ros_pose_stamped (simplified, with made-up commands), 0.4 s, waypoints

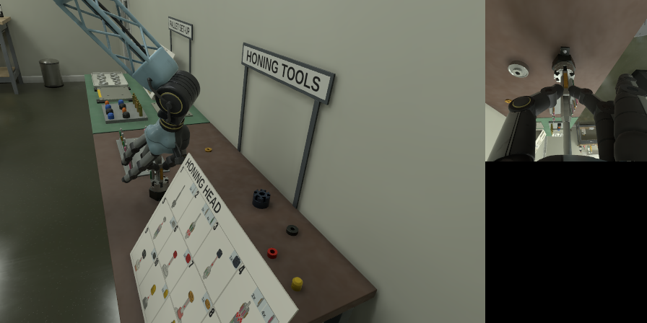R 606 -233 128, 19 39 -90, -83 55 7, 7, tips 0 -16 175, 30 102 174, 0 13 177, -30 94 176. Camera 15 -759 580, 80 36 -48, 45 -89 9
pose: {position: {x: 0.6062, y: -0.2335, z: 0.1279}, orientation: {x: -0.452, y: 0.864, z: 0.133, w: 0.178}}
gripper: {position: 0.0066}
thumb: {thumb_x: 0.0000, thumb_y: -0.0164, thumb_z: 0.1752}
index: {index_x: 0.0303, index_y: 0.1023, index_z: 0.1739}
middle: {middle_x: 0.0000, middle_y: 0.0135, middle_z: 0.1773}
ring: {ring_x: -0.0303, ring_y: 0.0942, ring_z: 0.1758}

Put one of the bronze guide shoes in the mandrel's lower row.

pose: {position: {x: 0.6098, y: -0.2286, z: 0.1190}, orientation: {x: -0.453, y: 0.863, z: 0.133, w: 0.178}}
gripper: {position: 0.0000}
thumb: {thumb_x: 0.0000, thumb_y: -0.0070, thumb_z: 0.1717}
index: {index_x: 0.0303, index_y: 0.1075, index_z: 0.1703}
middle: {middle_x: 0.0000, middle_y: -0.0017, middle_z: 0.1712}
